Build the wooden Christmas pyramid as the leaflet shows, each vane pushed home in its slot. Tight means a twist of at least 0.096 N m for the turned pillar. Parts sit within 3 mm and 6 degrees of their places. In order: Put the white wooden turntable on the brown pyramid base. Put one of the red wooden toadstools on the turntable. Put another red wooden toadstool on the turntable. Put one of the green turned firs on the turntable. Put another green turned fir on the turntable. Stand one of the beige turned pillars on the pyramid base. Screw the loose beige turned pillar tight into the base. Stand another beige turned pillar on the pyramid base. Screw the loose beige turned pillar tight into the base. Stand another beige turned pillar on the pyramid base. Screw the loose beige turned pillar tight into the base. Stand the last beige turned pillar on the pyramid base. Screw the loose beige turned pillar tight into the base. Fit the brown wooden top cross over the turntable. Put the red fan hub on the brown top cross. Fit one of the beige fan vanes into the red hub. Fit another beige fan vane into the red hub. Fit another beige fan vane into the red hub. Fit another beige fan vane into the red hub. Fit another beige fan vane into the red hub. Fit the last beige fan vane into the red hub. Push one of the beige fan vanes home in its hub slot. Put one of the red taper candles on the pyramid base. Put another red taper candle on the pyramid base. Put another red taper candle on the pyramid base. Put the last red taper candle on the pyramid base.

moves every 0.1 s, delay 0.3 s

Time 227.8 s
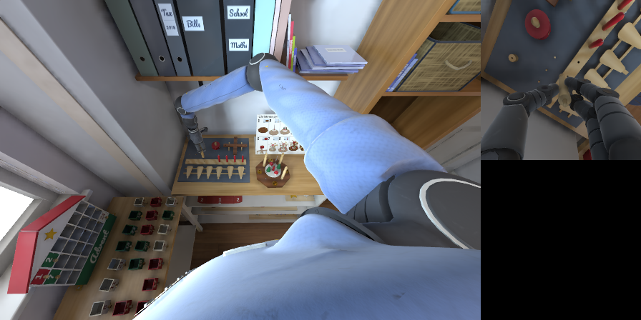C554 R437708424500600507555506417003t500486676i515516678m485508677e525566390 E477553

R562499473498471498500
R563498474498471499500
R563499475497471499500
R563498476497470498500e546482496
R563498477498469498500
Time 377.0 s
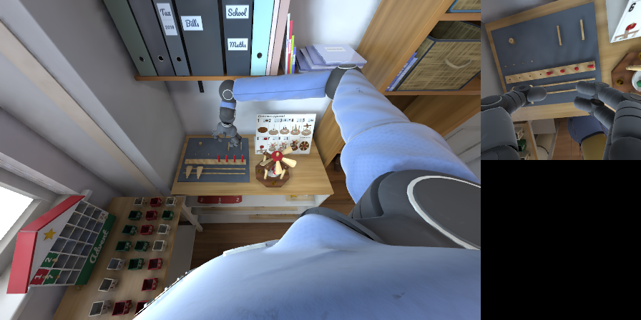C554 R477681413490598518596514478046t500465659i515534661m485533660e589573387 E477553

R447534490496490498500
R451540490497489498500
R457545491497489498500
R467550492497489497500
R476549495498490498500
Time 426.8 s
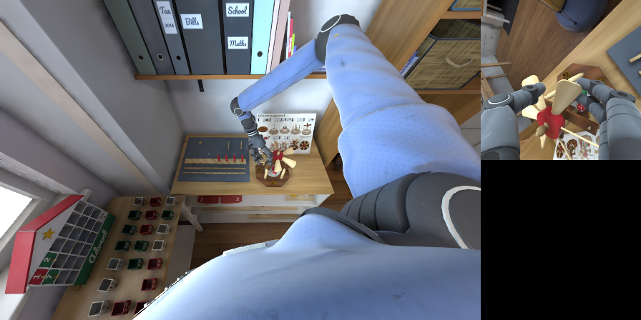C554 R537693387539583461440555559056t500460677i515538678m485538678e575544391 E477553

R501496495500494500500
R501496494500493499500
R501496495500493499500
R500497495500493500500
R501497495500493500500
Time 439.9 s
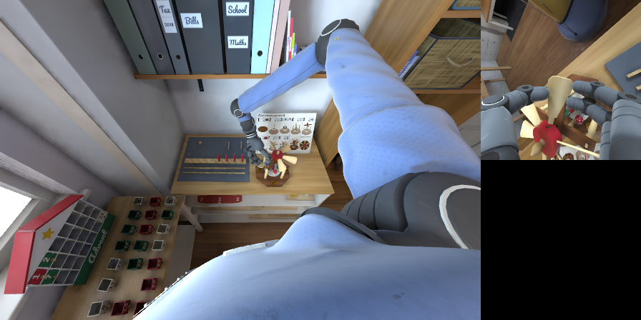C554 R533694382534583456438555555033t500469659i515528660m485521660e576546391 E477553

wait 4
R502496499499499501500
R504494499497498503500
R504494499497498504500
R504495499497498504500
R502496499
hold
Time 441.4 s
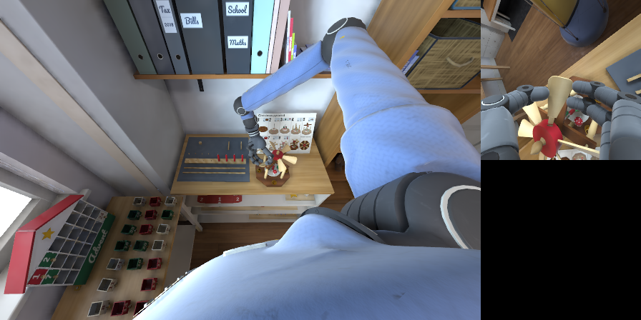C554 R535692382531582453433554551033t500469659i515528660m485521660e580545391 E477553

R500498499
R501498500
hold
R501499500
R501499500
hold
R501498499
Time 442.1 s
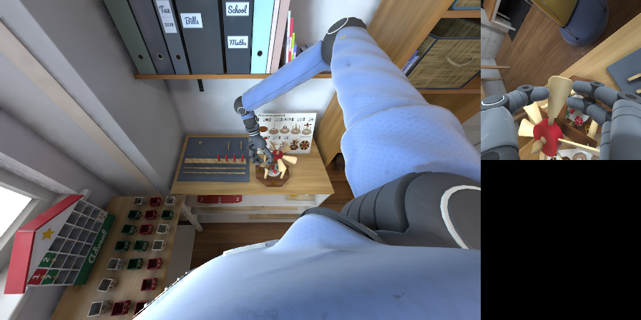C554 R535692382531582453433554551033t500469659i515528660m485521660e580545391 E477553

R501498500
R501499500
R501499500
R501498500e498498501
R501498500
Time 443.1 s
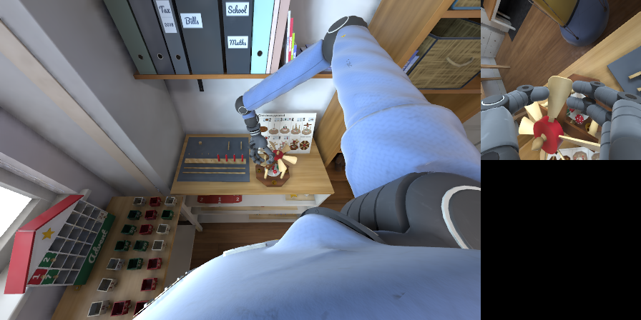C554 R537692383531582452433554550033t500469659i515528660m485521660e581544390 E477553

R503499499
R502499499501500499500
R502500500
R502500500501500499500
R503499500
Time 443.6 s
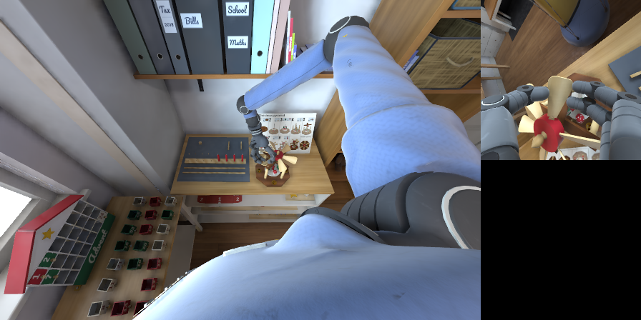C554 R539692384531582452432554550033t500469659i515528660m485521660e582544390 E477553

R502499500
R501499500
Rm500497499
R500498499
hold
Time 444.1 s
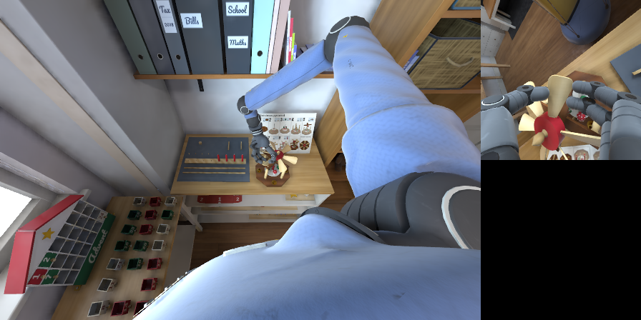C554 R540693385532582453433554550032t500469659i515528660m485520660e582544390 E477553

hold
Rt500506497
hold
hold
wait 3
R499499498m500496499
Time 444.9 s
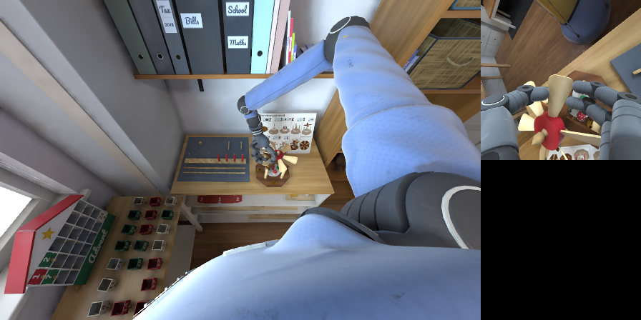C554 R540693385532582453433554550032t500470659i515528660m485520660e582544390 E477553

R498499497t500507497i500494498
R497498497t500506497i500495498
R497498497t500505498m500497499
R497498497
R497499497
hold
R499499498
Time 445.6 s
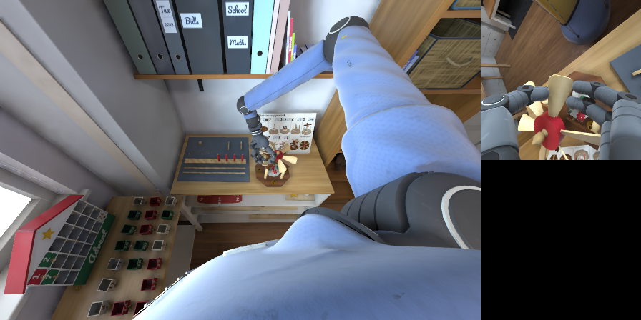C554 R539693385532582453433554550032t500470659i515528660m485520661e581544390 E477553

hold
hold
hold
R500498499
hold
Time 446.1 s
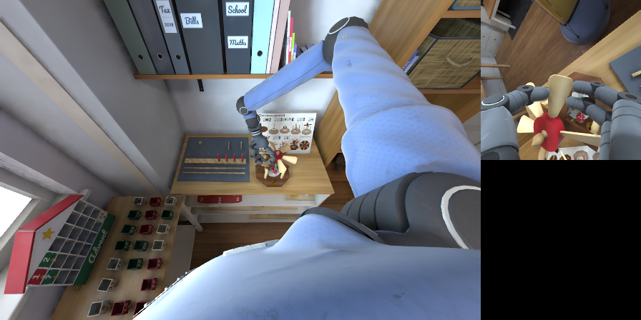C554 R539693384532582453433554550032t500470659i515528660m485520661e581545390 E477553

R501498499
hold
R500499499
hold
hold
R500498499
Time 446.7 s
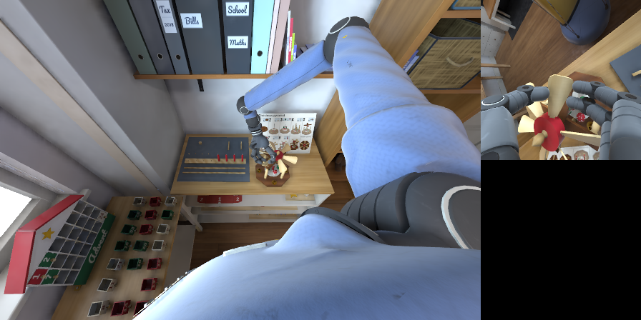C554 R539693384532582453433554550032t500470659i515528660m485520661e582545390 E477553

hold
hold
hold
hold
R500499499
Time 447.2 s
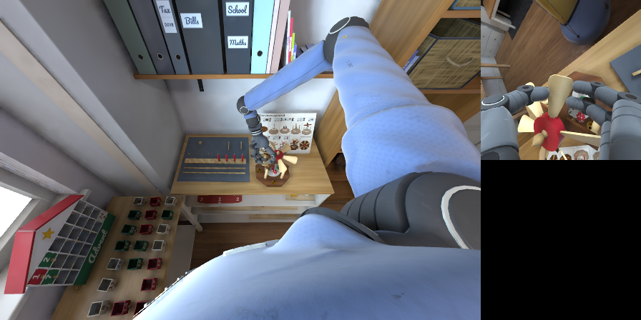C554 R539693384532582453433554550032t500470659i515528660m485520661e582545390 E477553

R501499500
R501498500
R501498500
hold
R501499499
hold
R501498500
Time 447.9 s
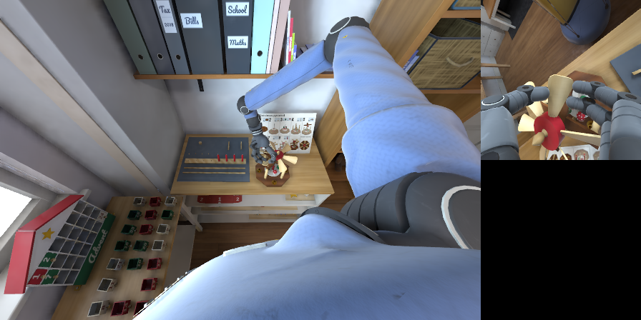C554 R540693385532582453433554550032t500470659i515528660m485520661e582544390 E477553

hold
hold
hold
hold
hold
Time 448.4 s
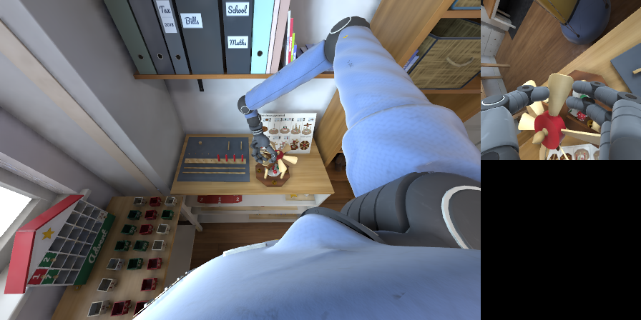C554 R540693385532582453433554550032t500470659i515528660m485520661e582544390 E477553

hold
hold
Rt500507497i500494498m500496498
Rt500508497i500493498m500495498
Rt500509496i500492497
Rm500494497
R500499499
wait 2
R501498500i500491497
Rt500510496i500490497m500493497
R499499498
Rt500508496i500492497m500495498
hold
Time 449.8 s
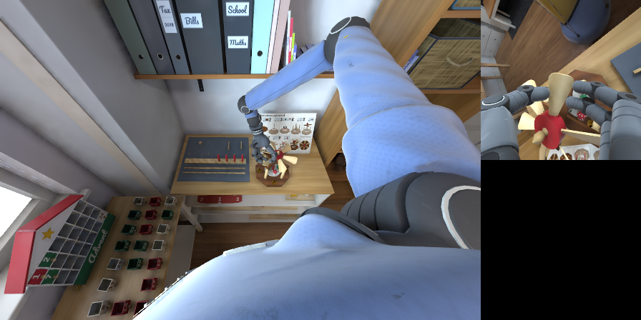C554 R541693386532582453433554550031t500470659i515528661m485519660e582544390 E477553

hold
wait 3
R499498498t500508497m500496499
R498498497t500507497i500493497
R497498497m500497499
Rt500506497
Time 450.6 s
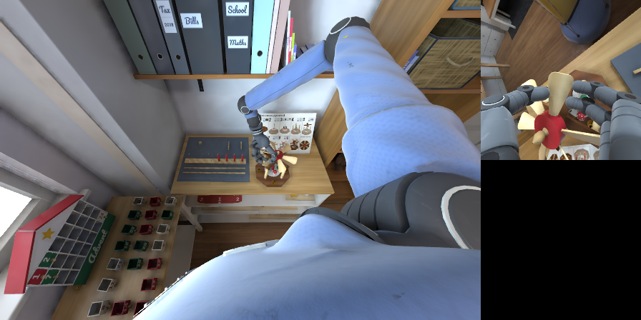C554 R540693385532582453433554550031t500470659i515528661m485519660e582545390 E477553

R498499498i500494497
hold
R499499498
Rm500498499
hold
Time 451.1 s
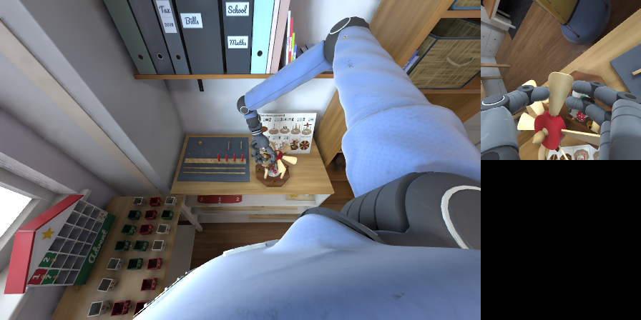C554 R540693385532582453433554550031t500470659i515528661m485519661e582545390 E477553

hold
Rt500505498
Rt500506498i500493497m500497499
R501498499t500506497
R502498499
R502498499
R502498500
hold
R501498500
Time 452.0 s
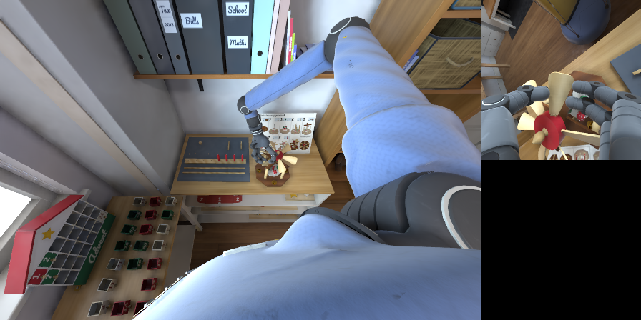C554 R540693385532582453433554550031t500470659i515528661m485519661e582545390 E477553

hold
hold
hold
hold
hold
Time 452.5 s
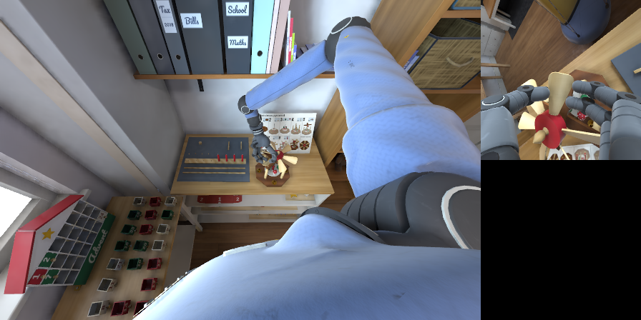C554 R541693385532582453433554550031t500470659i515528661m485519661e583544390 E477553

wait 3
R499499498t500505498i500495497m500498499
Rt500502499i500498499m500499499
Rt500499500i500501500m500501500
Rt500497500i500502500m500502500
Rt500496500i500504500m500504500
Rt500493500i500508502m500513500
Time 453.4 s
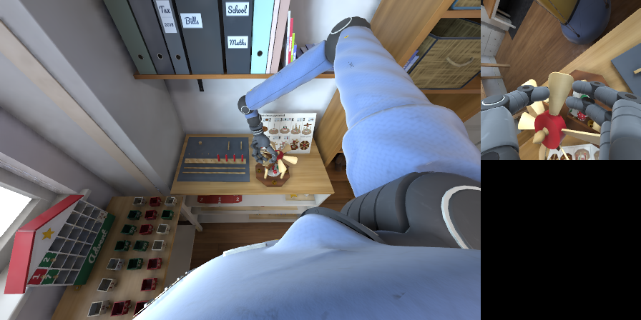C554 R541693385532582453433554550031t500470659i515528661m485519660e583545390 E477553

Rt500495500i500506501m500514500
Rt500497499i500503499
R499498498t500500499
R498498496
R496498495
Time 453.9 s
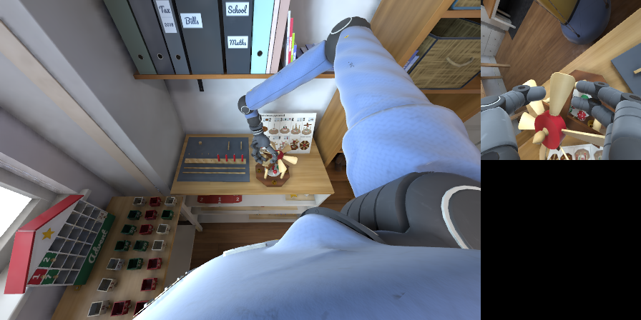C554 R541693385532582453433554550046t500464659i515534662m485530661e583545390 E477553

R495499495
R496499496m500500499
R497498497
hold
hold
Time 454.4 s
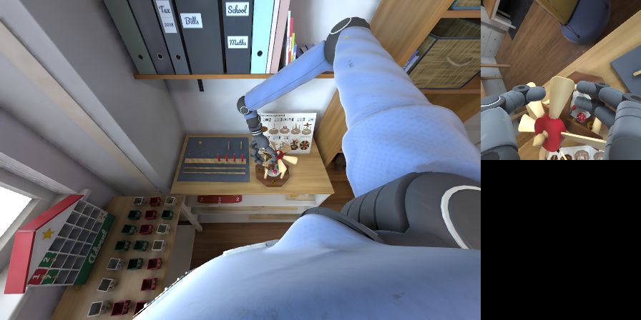C554 R539693384532582453433555550049t500464658i515534660m485535661e582545390 E477553

hold
hold
R500500499
R500500500
R500500500
R500500500
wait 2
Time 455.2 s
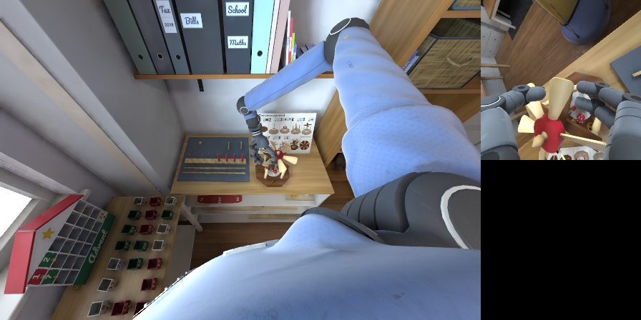C554 R539693384532582453433554550049t500464658i515534660m485535660e582545390 E477553

Rt500504500i500496500m500496500
Rt500505500i500495500m500495500
Ri500495500
Rt500506500i500495500m500495500
Ri500495500m500495500
Rt500504500i500495500
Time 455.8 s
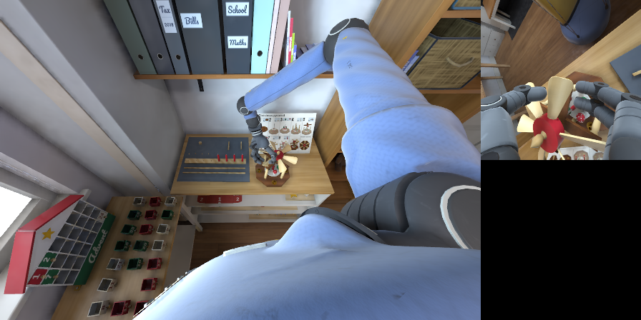C554 R539693384532582453433554550043t500466658i515532660m485532660e582545390 E477553

Rt500498500i500501500m500495500
Rm500496500
Ri500503500m500496500
Rm500496500
Rt500499500m500496500
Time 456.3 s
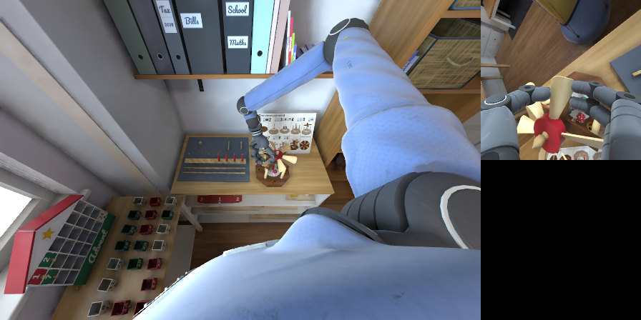C554 R539693384532582453433554550031t500472658i515526660m485526660e582545390 E477553

Rm500496500
Rm500496500
Rm500496500
Rm500496500
Rm500496500
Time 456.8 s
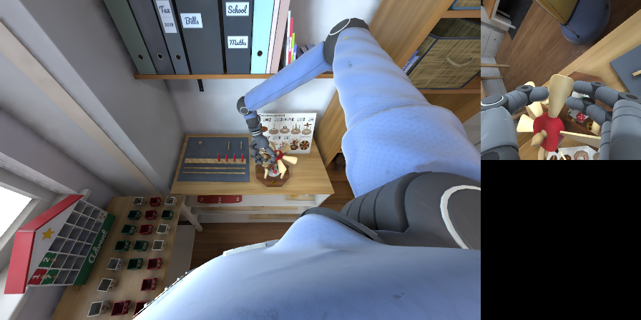C554 R539693384532582453433554550033t500469658i515529660m485519660e582545390 E477553

Rm500496500
Rm500496500
Rm500496500
Rm500496500
Rm500496500
Rt500504500i500499500m500501500
Rt500507499i500497499m500499499
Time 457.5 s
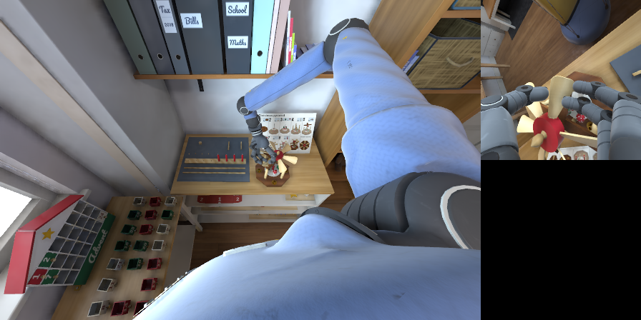C554 R539693384532582453433554550029t500468658i515529660m485512660e582545390 E477553

Rt500507500i500497500m500497500
Rt500507500i500495500
Rt500506501
Rt500505500i500495500
Rt500505500i500495500
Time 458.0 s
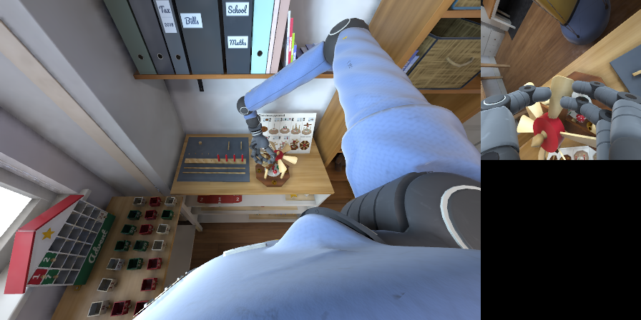C554 R539693384532582453433554550021t500474658i515527660m485509659e582545390 E477553

Rt500505500i500495500
Rt500505500i500495500
Rt500505500i500495500
Rt500505500i500495500
Rt500504500i500495500
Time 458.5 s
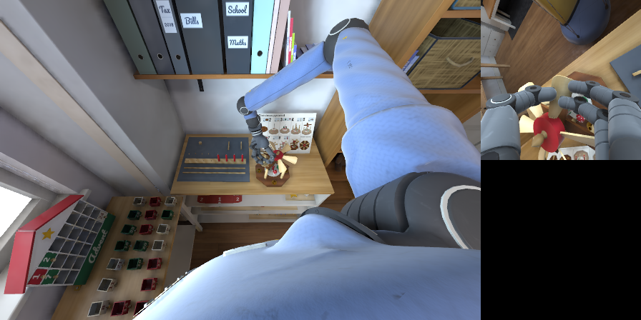C554 R539693384532582453433554550009t500482659i515520660m485506660e582545390 E477553

Rt500504500i500495500
Rt500504500i500495500
Ri500495500
Rt500499500i500498500
Rt500502498i500499499m500498499
